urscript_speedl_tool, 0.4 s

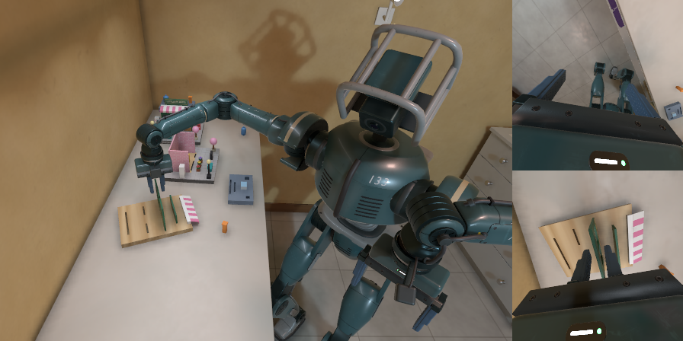R -286 727 827, 0 100 0, 92 0 38, 25. L 275 514 315, 0 100 0, -73 0 69, 110. Base. Camera 1624, 5 60 80, 100 -7 0

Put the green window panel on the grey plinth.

speedl(in_tool([0.000, 0.000, 0.025, 0.00, 0.00, 0.00]), a=5) # right
rq_move(197) # right
speedl(in_tool([0.000, 0.000, 0.000, 0.00, 0.00, 0.00]), a=5) # left
rq_move(0) # left
set_base([0.000, 0.000, 0.000])
